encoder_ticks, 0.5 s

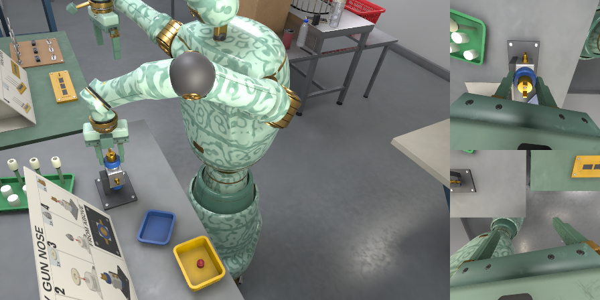R joints 154 75 -101 132 -106 142 -173, 298 -311 314, 0 1 -100, 0 -100 -1, 110. L joints 134 -1 -127 93 148 -68 154, 462 -16 136, 0 0 -100, -91 42 0, 44. Torso joints 266. Base. Camera 719 691 821, -53 -53 -66, -75 65 9
3795,2902,900,3548,836,3659,85,110,3578,2040,600,3104,3729,1276,3798,44,266,0,0,2048

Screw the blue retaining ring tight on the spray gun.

3795,2902,900,3548,836,3659,84,110,3457,2110,750,3105,3608,1117,3263,34,266,0,0,2048
